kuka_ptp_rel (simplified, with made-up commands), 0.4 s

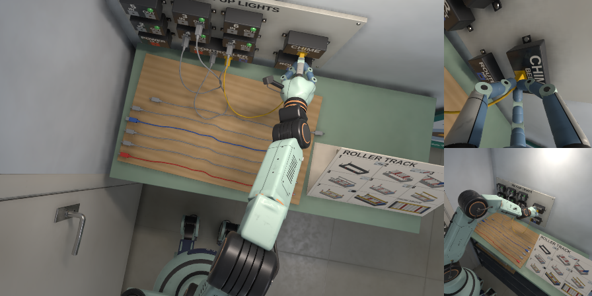R joints 17 22 98 134 16 -92, 693 -160 1121, 89 -7 -45, 25 -74 62, 4, tips 0 -12 146, 5 3 145, -10 5 145. Torso joints 270. Base. Camera 347 27 2015, 8 -1 -100, 17 -98 2

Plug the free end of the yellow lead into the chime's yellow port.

GRIP(7.7)
SET_thumb({thumb_x 0.0, thumb_y -9.1, thumb_z 2.3})
SET_index({index_x 9.5, index_y 5.8, index_z 2.5})
SET_middle({middle_x -8.6, middle_y 4.4, middle_z 2.6})
